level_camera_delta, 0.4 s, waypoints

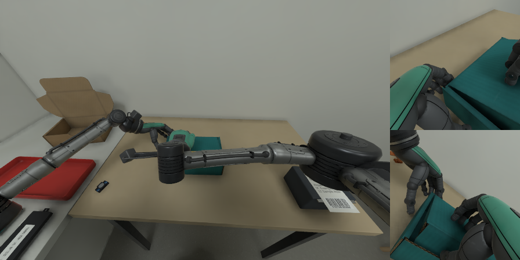R -56 355 316, 1 95 32, 3 -32 95, 54, tips 14 11 124, 21 78 125, 4 81 125, -13 75 121, -27 76 110. L -116 408 401, 49 82 -30, -52 0 -85, 71, tips 15 -4 124, 21 -90 126, 4 -89 125, -12 -90 122, -28 -90 109. Base. Head 0 29. Camera 454, 0 63 77, 100 0 0

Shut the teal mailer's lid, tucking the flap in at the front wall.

R500508490491500500504t500498500i500503500m500502500r500504500l500502500 L500501500500500500497t500500500i501506500m500500499r500500500l500498500 B500500500
